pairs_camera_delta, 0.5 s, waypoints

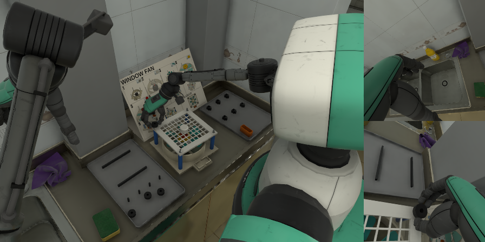R -115 9 1166, -1 73 68, -96 19 -22, 26, tips 15 26 124, 24 68 125, 6 67 126, -10 41 64, -22 39 58. L -229 8 474, 0 73 69, 87 34 -35, 96, tips 15 12 123, 21 -106 124, 4 -106 125, -13 -107 122, -28 -104 102. Base. Camera 1719, 1 -73 -69

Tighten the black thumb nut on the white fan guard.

R: position x=+0 y=+2 z=+0 rotation rx=+0.1 ry=-14.2 rz=-12.4 grip=-20 thumb thumb_x=+1 thumb_y=+12 thumb_z=-2 index index_x=-1 index_y=-7 index_z=-1 middle middle_x=+0 middle_y=-6 middle_z=-2 ring ring_x=+0 ring_y=+0 ring_z=+0 little little_x=+1 little_y=+0 little_z=-1 | L: position x=-1 y=+0 z=+0 | base forward=+0 left=+0 turn_left=+0.0
